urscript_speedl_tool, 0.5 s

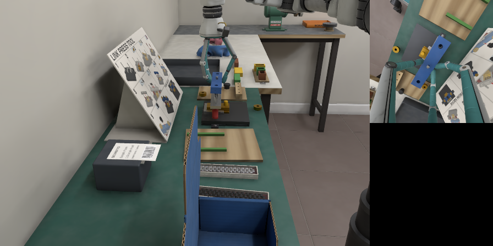R 88 354 1065, 4 100 0, -99 4 10, 26, tips 0 -29 199, 8 12 196, -9 12 196. Base. Camera 480, -1 43 90, 100 2 0

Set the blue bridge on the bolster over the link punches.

speedl(in_tool([0.004, 0.006, 0.020, 0.07, 0.00, -0.02]), a=5)
rq_move(239)
set_thumb([0.000, 0.000, 0.000])
set_index([0.002, -0.002, 0.000])
set_middle([0.000, 0.000, 0.000])
set_base([0.000, 0.000, 0.000])
